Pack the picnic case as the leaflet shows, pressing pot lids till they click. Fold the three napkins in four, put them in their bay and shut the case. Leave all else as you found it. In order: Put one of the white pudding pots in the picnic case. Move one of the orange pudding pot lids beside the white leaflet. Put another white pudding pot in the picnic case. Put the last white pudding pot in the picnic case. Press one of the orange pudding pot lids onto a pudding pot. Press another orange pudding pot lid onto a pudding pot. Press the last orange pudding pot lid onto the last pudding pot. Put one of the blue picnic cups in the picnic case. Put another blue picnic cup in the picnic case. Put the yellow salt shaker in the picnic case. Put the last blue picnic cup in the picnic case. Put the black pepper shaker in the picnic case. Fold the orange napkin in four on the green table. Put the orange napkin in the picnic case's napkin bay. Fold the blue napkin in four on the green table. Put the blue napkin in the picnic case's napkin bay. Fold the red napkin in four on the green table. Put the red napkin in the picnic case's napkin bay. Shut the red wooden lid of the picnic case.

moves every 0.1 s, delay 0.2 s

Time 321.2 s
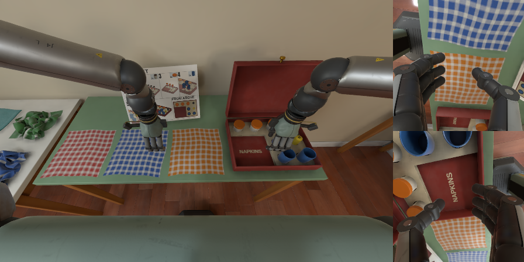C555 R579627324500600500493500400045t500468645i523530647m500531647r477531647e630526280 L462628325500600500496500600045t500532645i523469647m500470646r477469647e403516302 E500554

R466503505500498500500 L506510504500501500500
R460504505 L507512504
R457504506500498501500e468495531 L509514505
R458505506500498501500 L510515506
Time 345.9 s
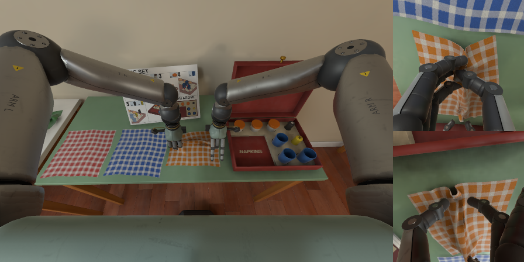C555 R526657340500600497501497400029t500476645i523600631m500522647r477603629e581541317 L477653337500600498499502600000t500504642i523505642m500488648r477504642e421537315 E500554

R500501499
hold
R501500499
R501500499
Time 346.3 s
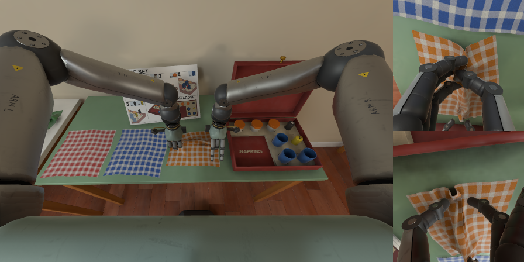C555 R525658340500600497501497400029t500476645i523600631m500522647r477603629e581541317 L477653337500600498499502600000t500504642i523505642m500488648r477504642e421537315 E500554

hold
R500500498
hold
R500501499
hold
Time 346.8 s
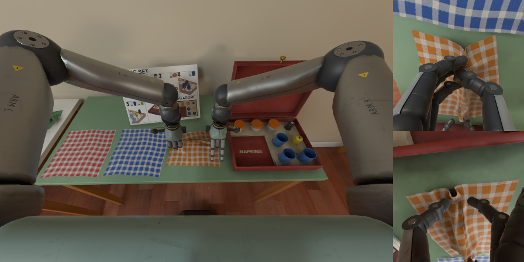C555 R526658340500600497501497400029t500476645i523600631m500522647r477603629e581542317 L477653337500600498499502600000t500504642i523505642m500488648r477504642e421537315 E500554

hold
hold
R499504499
R499509499499500500500
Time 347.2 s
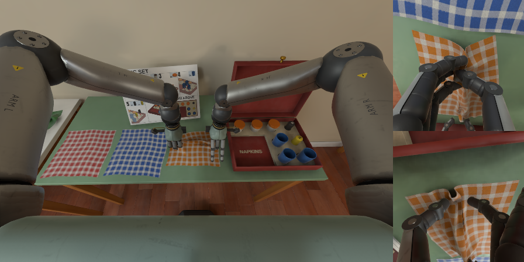C555 R526658340500600497501497400029t500476645i523600631m500522647r477603629e581542317 L477653337500600498499502600000t500504642i523505642m500488648r477504642e421537315 E500554

R499509499
R500506500
R500505499
R500505499
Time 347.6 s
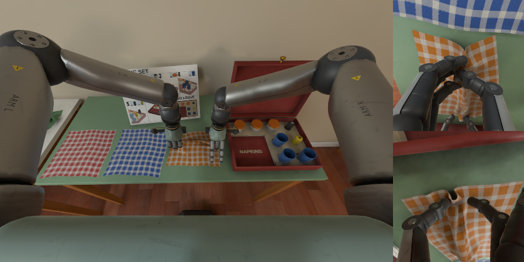C555 R525662340500600496501496400029t500476645i523600631m500522647r477603629e580545318 L477653337500600498499502600000t500504642i523505642m500488648r477504642e421537315 E500554

hold
hold
Rt500501500i500502498m500498500
Rt500504500m500495500
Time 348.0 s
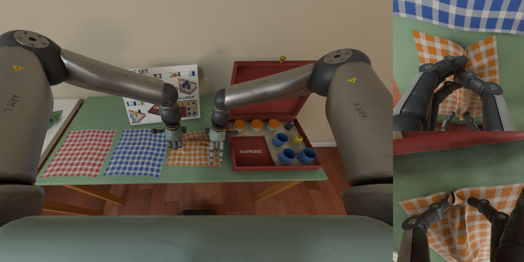C555 R525663340500600497501497400028t500476645i523600631m500522647r477603629e579546318 L477653337500600498499502600000t500504642i523505642m500488648r477504642e421537316 E500554

hold
Rm500495500
Rt500504500m500495500
Rt500504500m500495500
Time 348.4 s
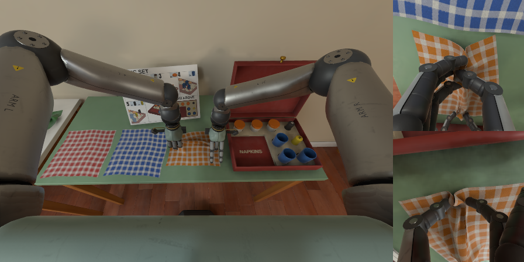C555 R525663340500600497501497400021t500479644i523599632m500518647r477603629e579546318 L477653337500600498499502600000t500504642i523505642m500488648r477504642e421537315 E500554

Rm500495500
Rt500504500m500495500
Rt500504500m500495500
Rm500495500
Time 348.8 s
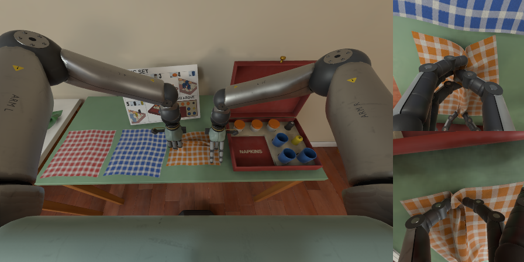C555 R525663340500600497501497400013t500482645i523599632m500513647r477603629e579546318 L477653337500600498499502600000t500504642i523505642m500488648r477504642e421537315 E500554

Rt500504500m500495500
Rt500504500m500494500
Rt500504500m500494500
Rt500504500m500494500
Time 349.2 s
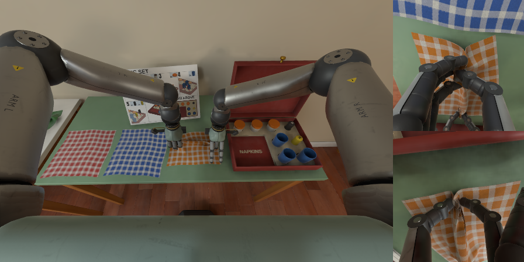C555 R525663340500600496501496400005t500485645i523599632m500508647r477603629e579546318 L477653337500600498499502600000t500504642i523505642m500488648r477504642e421537316 E500554

Rt500505500m500494499
Rm500499499
Rt500502499m500495498
Rt500506498i500502498m500490496r500498502
Rt500508496i500498502m500484493r500494505
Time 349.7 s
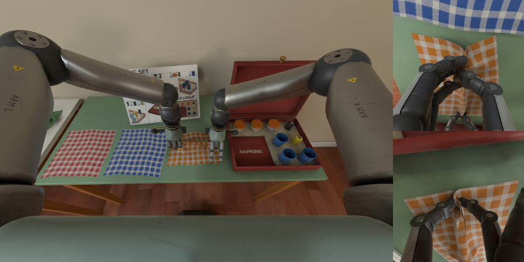C555 R525663340500600496501496400002t500487645i523599632m500506647r477602629e579545318 L477653337500600498499502600000t500504642i523505642m500488648r477504642e421537316 E500554

Ri500495504
Ri500493505r500494505
Ri500493505r500494505
Ri500494504r500493505
Ri500493504r500493505
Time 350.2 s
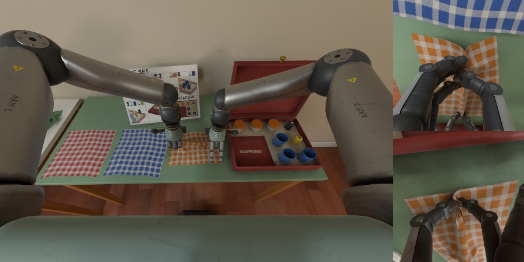C555 R525663340500600496501496400001t500487645i523593637m500505647r477596634e579546318 L477653337500600498499502600000t500504642i523505642m500488648r477504642e421537316 E500554

Ri500494504r500493504
Ri500494503r500493504
R500497499i500495503r500493504
R500493499r500493504
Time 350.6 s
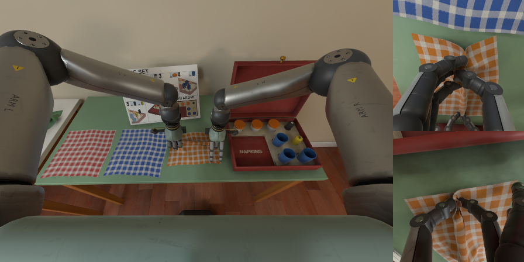C555 R525663340500600496501496400001t500487645i523586641m500505647r477588640e579546318 L477653337500600498499502600000t500504642i523505642m500488648r477504642e421537316 E500554

R500490499i500496502r500494503
R500489498i500498501
R500490498
R501490498i500499500r500498501
